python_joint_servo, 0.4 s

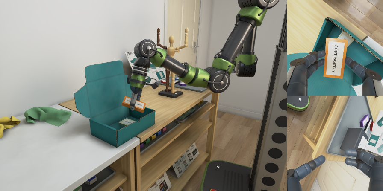R joints 79 -14 133 -2 -113 -100, 213 -467 99, 59 14 -79, 73 32 60, 42, tips 0 -30 129, 12 29 131, -12 29 130. L joints 37 19 102 -15 -102 -112, 510 509 128, 30 -27 -91, -23 91 -35, 45, tips 0 31 144, 12 -31 146, -12 -31 146. Torso joints 638. Base. Camera 126 1216 436, 41 -85 -32, -90 -43 -1
right.servo_j([1.377, -0.253, 2.323, -0.034, -1.979, -1.737])
right.gripper.move(0.042)
right.move_thumb(0.000, -0.030, 0.129)
right.move_index(0.012, 0.029, 0.131)
right.move_middle(-0.012, 0.029, 0.130)
left.servo_j([0.645, 0.328, 1.772, -0.259, -1.782, -1.947])
left.gripper.move(0.045)
left.move_thumb(0.000, 0.031, 0.144)
left.move_index(0.012, -0.031, 0.146)
left.move_middle(-0.012, -0.031, 0.146)
torso.move(0.638)
base.move(0.000, 0.000, 0.000)

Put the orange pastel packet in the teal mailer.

right.move_index(0.012, 0.030, 0.131)
left.servo_j([0.674, 0.509, 1.491, -0.326, -1.699, -2.291])
left.gripper.move(0.030)
left.move_thumb(0.000, 0.016, 0.140)
left.move_index(0.012, -0.017, 0.143)
left.move_middle(-0.012, -0.017, 0.143)
